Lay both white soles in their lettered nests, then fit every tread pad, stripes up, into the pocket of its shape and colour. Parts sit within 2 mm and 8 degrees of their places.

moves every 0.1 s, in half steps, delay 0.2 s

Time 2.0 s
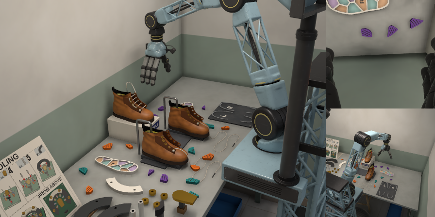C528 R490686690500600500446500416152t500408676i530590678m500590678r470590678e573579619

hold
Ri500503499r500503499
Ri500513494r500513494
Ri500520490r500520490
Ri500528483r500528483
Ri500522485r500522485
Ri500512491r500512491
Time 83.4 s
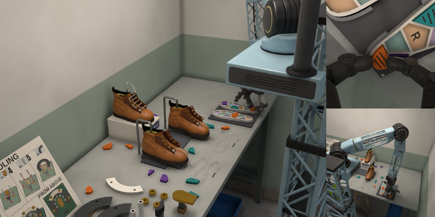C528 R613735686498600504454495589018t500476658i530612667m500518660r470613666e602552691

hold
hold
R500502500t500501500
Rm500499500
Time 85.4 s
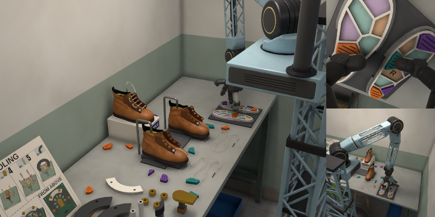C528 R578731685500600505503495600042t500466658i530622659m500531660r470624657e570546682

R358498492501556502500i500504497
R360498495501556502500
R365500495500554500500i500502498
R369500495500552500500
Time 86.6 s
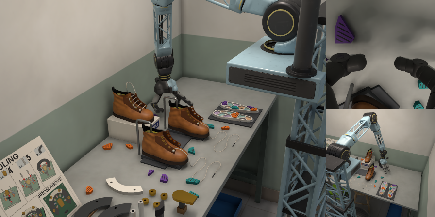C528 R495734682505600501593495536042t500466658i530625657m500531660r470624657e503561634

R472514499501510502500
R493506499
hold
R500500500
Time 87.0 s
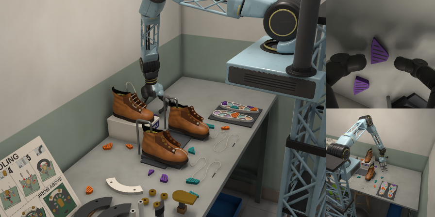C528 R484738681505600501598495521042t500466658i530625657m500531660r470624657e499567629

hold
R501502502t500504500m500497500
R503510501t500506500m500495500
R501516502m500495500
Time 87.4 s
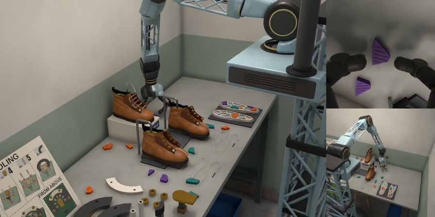C528 R484738681505600501598495522042t500466658i530625657m500531660r470624657e499567629

R500512500t500504500m500495500
R500506500t500503500m500495500
Rt500503500m500495500
Rt500503500m500495500
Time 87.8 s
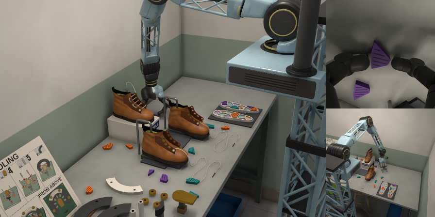C528 R484741681505600501597495522031t500472658i530625657m500526660r470624657e499569630

Rt500503500m500495500
Rt500499500m500499500
Rt500501498i500498502m500497498r500499501
Rt500502498i500493506m500495497r500495505
Rm500496498r500491507
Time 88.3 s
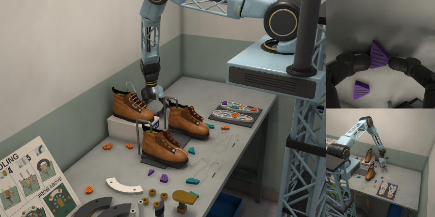C528 R484741681505600501597495522025t500473658i530624657m500522660r470624657e499569630

Rt500503499i500492506m500495499r500491507
Ri500492506r500492506
Ri500492506m500495498r500492505
Ri500492505r500492505
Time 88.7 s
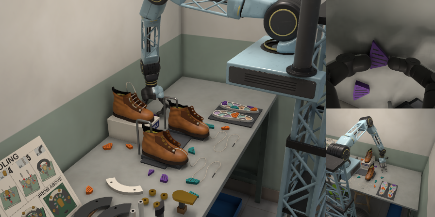C528 R484741681505600501597495522024t500474658i530615665m500521660r470615665e499569630

Ri500492505r500492505
R503498501m500496498r500492505
R508488502t500502499i500495503r500495503
R525478504500496500500i500498501m500497499r500499500
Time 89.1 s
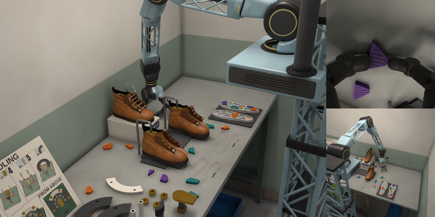C528 R484741681505600501597495522024t500474658i530606671m500521660r470605671e499569630

R555464508500490500500i500501499r500503498
R587460509500482500500i500504498r500505497
R611460510500470500500i500505497r500506497
R623468503500458500500t500501500i500504497r500505497
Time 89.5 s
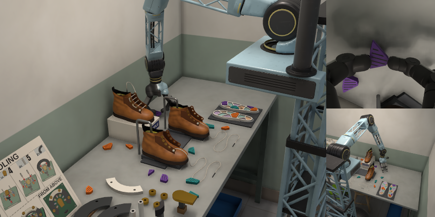C528 R495734683505600502596495529024t500474658i530606671m500521660r470605671e505559636

R623482498499452498500i500503498
R620492493499450498500i500503498r500502498
R619500487499446498500t500502499m500498499r500502498
R622500485497444499500i500502499
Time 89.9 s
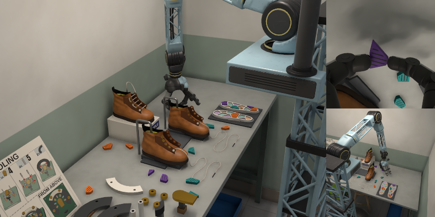C528 R520730682504600503581495559024t500473658i530610668m500520660r470610668e523548654

R627500482497444499500r500502499
R633500479500444500500
R636502473500446500500
R636504473498452501500
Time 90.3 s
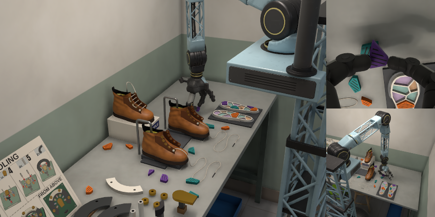C528 R547730679503600504550495587024t500474658i530613667m500521660r470612666e545545670

R624508472497464499500
R607512475499476498500
R574510482499488498500
R541508491500496500500e526512513
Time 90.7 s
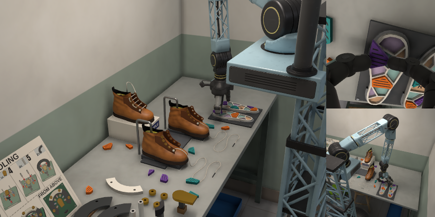C528 R572731673501600504523495597024t500474658i530613667m500521660r470612666e565547681

R517504498
hold
R500500500499500498500
hold
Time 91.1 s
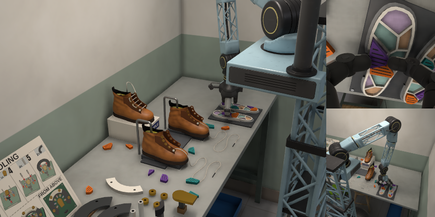C528 R578732672501600504521496598024t500474658i530613667m500521660r470612666e569548683

hold
R500506500
R502510499500498500500
R501512502
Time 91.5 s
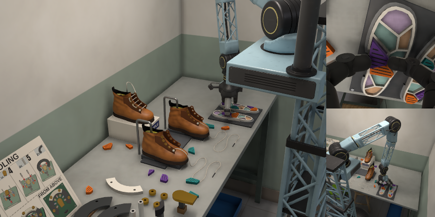C528 R578733672501600504521496598024t500474658i530613667m500521660r470612666e568549683

R501508502
R500508500
R499508498
hold
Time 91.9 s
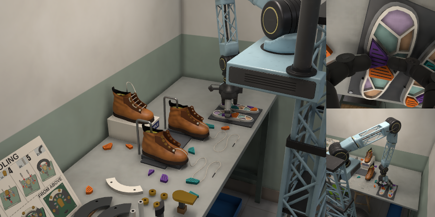C528 R578735672501600504520496598024t500474658i530613667m500521660r470612666e568551684

hold
R502500499
hold
hold
R500502500500500500500t500501500
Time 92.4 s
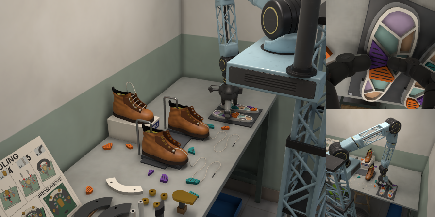C528 R578735672501600504520496598024t500474658i530613667m500521660r470612666e568552684

Rm500499500
Rt500499500m500501500
hold
Rt500498500m500502500
R500498500t500498500m500502500
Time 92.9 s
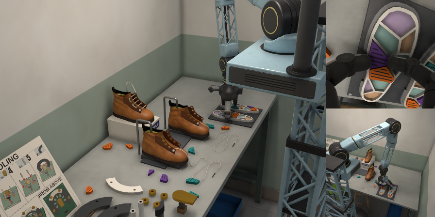C528 R578736672501600505520495598024t500473658i530613667m500521660r470612666e568552684

R500492500t500496500m500504500
R501486497t500495500i500504497m500507500r500504497
R501480490500504500500t500496500i500508494r500508494
R503476476500508500500t500498500i500509493r500509493
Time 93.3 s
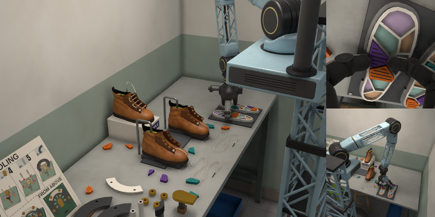C528 R578735672501600504520495598030t500471658i530613667m500524660r470612666e568551684

R503480439500520500500i500507494r500508494
R503488402500534500500i500505496r500505496
R497496374500544500500
R487500365500550500500i500502498r500501499
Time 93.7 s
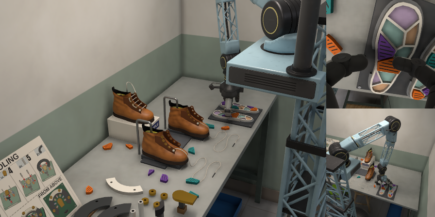C528 R579730663502600504530495595038t500468658i530622660m500529660r470623659e567549683

R472502367500552500500t500501500
R460502374498554501500r500503497
R445500384498554501500
R434500393501552502500
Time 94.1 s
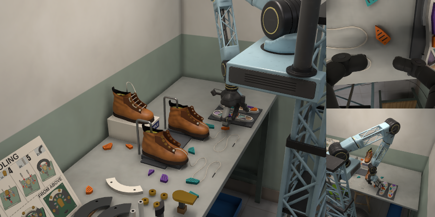C528 R575730636504600504563495578038t500468658i530624657m500529660r470623659e562559684

R419502403501552502500r500504497
R403508412498552501500
R389514424498552501500r500502498
R380522432498552501500
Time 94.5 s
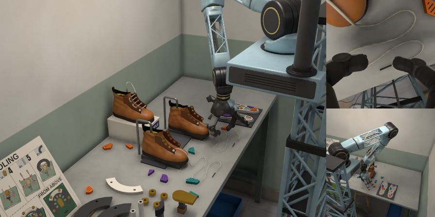C528 R560730614505600503588494548037t500469658i530624657m500529660r470623658e551571682

R380526445499548503500
R393526459499540503500
R426522477498524501500
R458516491498512501500
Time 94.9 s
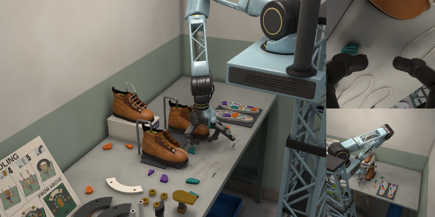C528 R536735600506600501599494513037t500469658i530624657m500529660r470625657e539580676

R485508497499504503500
R497502499
hold
hold
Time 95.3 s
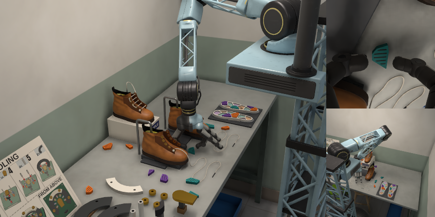C528 R528738598506600500600494504037t500469658i530624657m500529660r470625657e537582674

R500508500t500503500m500496500
R500514500t500505500m500495500
R500514500m500495500
R500508500t500504500m500495500
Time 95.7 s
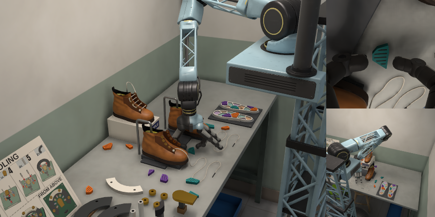C528 R528739598505600500600495504034t500470658i530624657m500528660r470625657e537584675

Rt500503500m500495500
Rm500495500
Rt500503500m500495500
Rt500504500m500495500
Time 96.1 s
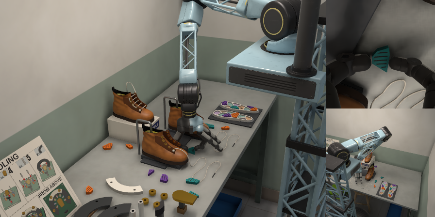C528 R528740598505600500600495504024t500474658i530624657m500521660r470625657e536585675

Rt500499500m500499500
Rt500501499i500498502m500496498r500498502
Rt500502498i500493506m500495497r500493506
Ri500493506
Rt500504499i500492506m500495498r500492506
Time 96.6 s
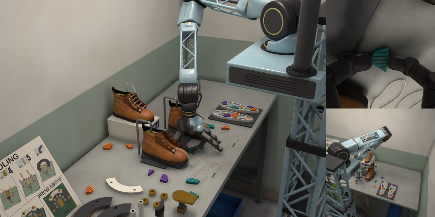C528 R528740598505600500600495504020t500475658i530624658m500519660r470624658e537585675

Ri500492506r500492506
Ri500492506r500492506
Ri500492505r500492505
R501500502t500503499i500492505r500493505
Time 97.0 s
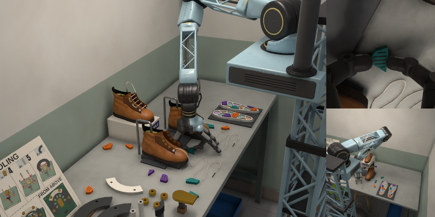C528 R528740598505600500600495504020t500476658i530614665m500519660r470614666e537585675

R509492504500498500500t500502499r500495503
R525482509500494500500i500496502m500496498r500497502
R557470521500486500500i500499500r500501499
R590462535500478500500i500502499
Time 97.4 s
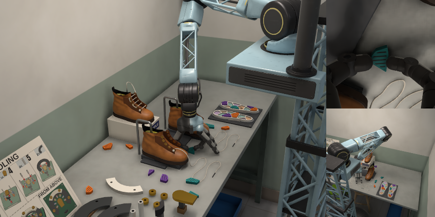C528 R529739599505600500600495505019t500476658i530606671m500518660r470606671e538583675

R615460551500472500500i500505497m500497499r500503498
R623466565500468500500i500505497r500503498
R618480577499466498500i500504498r500503498e587450534
R606492583501464497500i500503498r500503498e583454530
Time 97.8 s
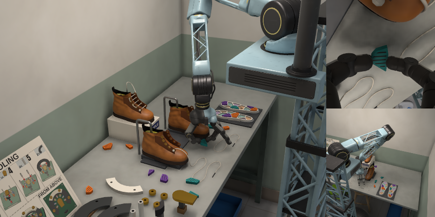C528 R548732607504600501597496522019t500476658i530607670m500518660r470608670e552573683

R592498593501464497500e572450519
R581498601502466499500i500501499r500502499e562444509
R569500608502466499500r500502499e549440502
R558500614501464497500i500501499
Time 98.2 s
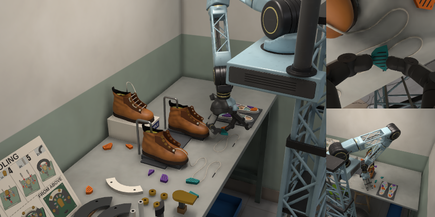C528 R570730625504600502588496547019t500476658i530611667m500518660r470611668e569562688

R544498624501464497500
R532498633499466498500
R521500637500468500500t500501499i500501500r500501499
R511504636502468499500
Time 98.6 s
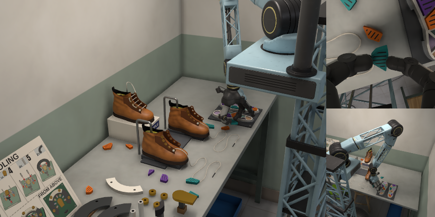C528 R581730650503600503573495568019t500476658i530612667m500518660r470613667e577550686

R502506611502474499500
R496508580502482499500
R497508540
R499508514
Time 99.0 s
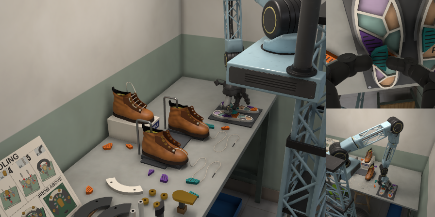C528 R583731675503600503557496582019t500475658i530613666m500518660r470613666e578547685

R499504503500500500500
hold
R499500498502500499500
hold
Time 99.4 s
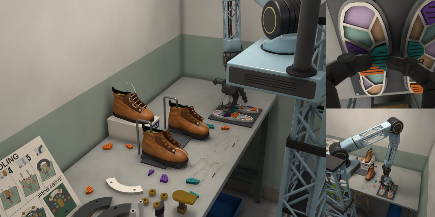C528 R582732679503600503556496583019t500475658i530613667m500518660r470614666e578548686

R499500498
R502500499
R502506499495500496500
R500510500493502492500
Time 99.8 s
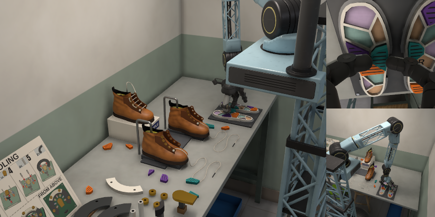C528 R582732679503600504556495583019t500475658i530613667m500518660r470614666e577548686

R497510499
R500508500
R504508500
R500508500
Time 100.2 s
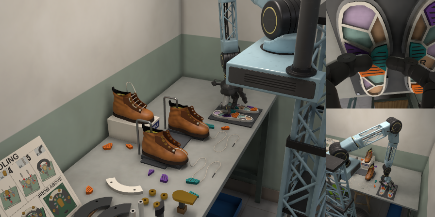C528 R582734679507600501556495583019t500475658i530613667m500518660r470614666e572550685

R497506499
hold
hold
R500502500t500501500m500499499
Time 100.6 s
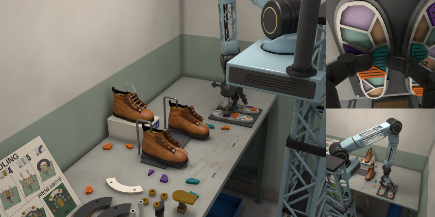C528 R583735679507600501556495583019t500476658i530613667m500518661r470614666e572551685

Rt500501500m500500501
R500502500t500499500m500501500
hold
Rt500498500m500501499
